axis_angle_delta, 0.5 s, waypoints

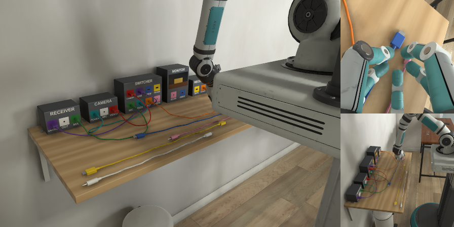R 476 -263 972, -3 -71 -71, -94 27 -23, 26, tips 0 -21 147, 20 -6 147, 13 17 147, -12 17 147, -20 -7 147. Base. Camera -161 588 1336, 71 -59 -38, -63 -77 1

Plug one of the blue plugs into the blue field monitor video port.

position: 0.2 -4.3 -2.6; rotation: -0.01 0.39 -0.92 1.7; gripper: 2.7; index: 0.0 0.0 0.0; middle: 0.0 0.0 0.0; ring: -0.1 0.1 0.0; little: 0.0 0.0 0.0
base: 0.0 0.0 0.0
